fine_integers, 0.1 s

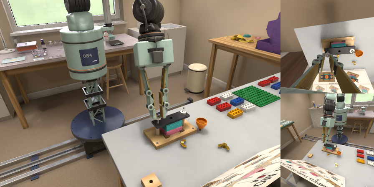R 950 45 125, 34 -10 -93, 26 96 0, 21. Camera 1393 -244 500, -78 39 -49, 46 89 -3
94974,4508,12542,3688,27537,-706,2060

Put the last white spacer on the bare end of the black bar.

94874,4497,11942,3685,27534,-708,1529
